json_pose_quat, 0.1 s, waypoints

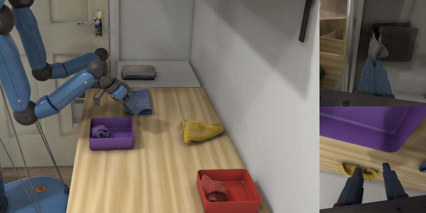R 552 -187 883, 62 -1 -78, -32 91 -26, 37. L 418 397 705, 0 4 -100, 2 100 4, 4. Base. Camera 453 -1630 1590, 13 89 -43, 99 -12 3
{"right": {"position": [0.552, -0.187, 0.883], "rotation": [0.321, -0.198, 0.923, -0.073], "gripper": 0.037}, "left": {"position": [0.418, 0.397, 0.705], "rotation": [0.002, 0.010, 1.000, 0.019], "gripper": 0.004}, "base": [0.000, 0.000, 0.000]}

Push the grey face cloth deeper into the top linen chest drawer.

{"right": {"position": [0.552, -0.187, 0.882]}, "left": {"position": [0.413, 0.438, 0.685], "rotation": [-0.002, -0.004, 0.999, -0.051], "gripper": 0.000}, "base": [0.000, -0.001, 0.000]}
